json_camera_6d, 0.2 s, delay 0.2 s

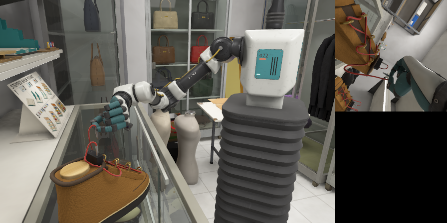R -186 44 570, -64 34 -69, 76 17 -63, 0, tips 17 38 107, 19 53 109, 7 45 63, -10 43 56, -22 42 51. Base. Camera 446, 0 -95 -31
{"arm": {"position": [-0.186, 0.044, 0.570], "rotation": [0.095, 0.926, 0.366, 0.760, 0.169, -0.627], "gripper": 0.000, "thumb": [0.017, 0.038, 0.107], "index": [0.019, 0.053, 0.109], "middle": [0.007, 0.045, 0.063], "ring": [-0.010, 0.043, 0.056], "little": [-0.022, 0.042, 0.051]}, "base": [0.000, 0.000, 0.000]}

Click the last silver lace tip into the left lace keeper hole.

{"arm": {"position": [-0.190, 0.055, 0.531], "rotation": [0.071, 0.940, 0.334, 0.892, 0.089, -0.443], "gripper": 0.000, "thumb": [0.022, 0.063, 0.089], "index": [0.025, 0.030, 0.089], "middle": [0.007, 0.046, 0.063], "ring": [-0.010, 0.043, 0.056], "little": [-0.021, 0.042, 0.051]}, "base": [0.000, 0.000, 0.000]}
